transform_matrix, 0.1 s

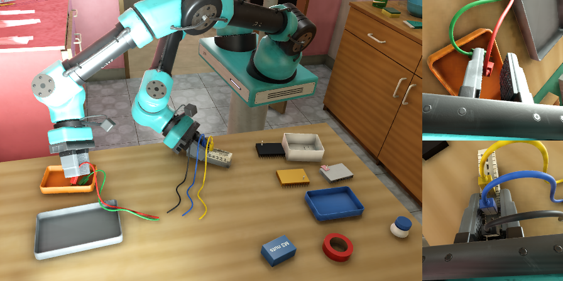R 433 472 29, -62 62 -48, 71 70 0, 20. L 758 457 45, 5 65 -76, 68 54 50, 24. Camera 762 1158 639, -36 -71 -60, -91 41 6
right matrix: -0.337 0.711 -0.617 0.433 0.341 0.703 0.624 0.472 0.878 -0.001 -0.480 0.029; gripper: 0.020
left matrix: -0.734 0.678 0.050 0.758 0.540 0.537 0.647 0.457 0.412 0.502 -0.760 0.045; gripper: 0.024

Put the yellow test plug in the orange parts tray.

right matrix: -0.335 0.710 -0.619 0.432 0.343 0.704 0.622 0.472 0.878 -0.004 -0.479 0.024; gripper: 0.000
left matrix: -0.733 0.678 0.049 0.758 0.540 0.537 0.648 0.457 0.413 0.501 -0.760 0.045
